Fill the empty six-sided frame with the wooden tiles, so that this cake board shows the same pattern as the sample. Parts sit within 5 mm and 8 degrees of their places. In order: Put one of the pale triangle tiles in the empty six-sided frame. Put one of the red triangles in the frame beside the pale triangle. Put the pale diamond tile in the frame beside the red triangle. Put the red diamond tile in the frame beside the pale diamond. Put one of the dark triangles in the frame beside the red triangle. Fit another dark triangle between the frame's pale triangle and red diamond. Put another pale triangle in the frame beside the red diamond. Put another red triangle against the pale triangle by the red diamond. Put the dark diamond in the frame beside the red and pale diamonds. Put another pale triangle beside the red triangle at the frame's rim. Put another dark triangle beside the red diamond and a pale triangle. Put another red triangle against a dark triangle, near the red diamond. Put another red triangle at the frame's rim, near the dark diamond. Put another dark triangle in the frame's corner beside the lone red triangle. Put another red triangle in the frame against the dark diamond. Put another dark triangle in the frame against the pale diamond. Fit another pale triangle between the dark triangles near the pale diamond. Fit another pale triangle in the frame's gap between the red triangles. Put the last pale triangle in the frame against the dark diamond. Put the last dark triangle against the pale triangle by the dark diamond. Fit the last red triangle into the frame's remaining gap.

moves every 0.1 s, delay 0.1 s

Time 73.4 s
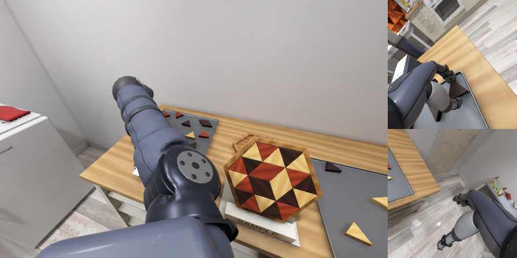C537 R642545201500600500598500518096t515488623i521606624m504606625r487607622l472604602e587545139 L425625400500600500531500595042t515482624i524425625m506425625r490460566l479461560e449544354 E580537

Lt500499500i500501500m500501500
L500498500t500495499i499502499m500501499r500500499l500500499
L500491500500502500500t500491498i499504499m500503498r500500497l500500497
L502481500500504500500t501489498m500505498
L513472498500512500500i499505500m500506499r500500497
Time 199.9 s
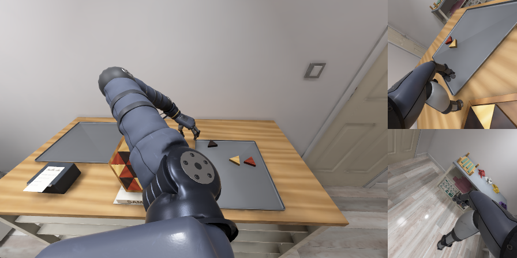C537 R642545201500600500598500518096t515488623i521606624m504606625r487607622l472604602e587545139 L497628401512599510408507539055t515488624i523418625m506418625r490459565l479461559e447536351 E580537

L558500479505525499500
L558499477505525499500
L557500474504524499500
L556500472504522499500
L554501470504521499500
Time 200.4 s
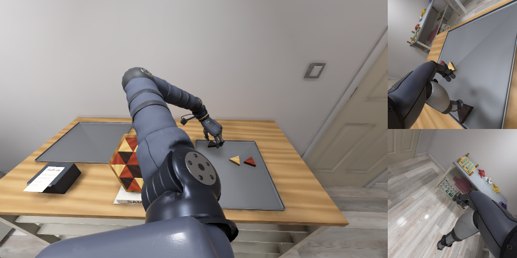C537 R642545201500600500598500518096t515488623i521606624m504606625r487607622l472604602e587545139 L528629388518598511434503575055t515488624i523418625m507418625r490460566l479461559e459539359 E580537

L551504469503519499500
L545511471502516498500
L537519476502513498500
L523524484502510499500
L511526492501507499500
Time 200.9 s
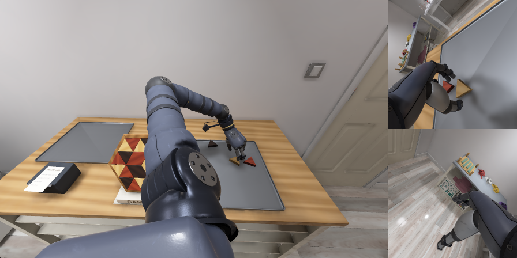C537 R642545201500600500598500518096t515488623i521606624m504606625r487607622l472604602e587545139 L550636375523597510458500591055t515488624i523418625m507418625r490460566l479461559e472549365 E580537

L504521497
L501514499500501499500
hold
L499502500
hold
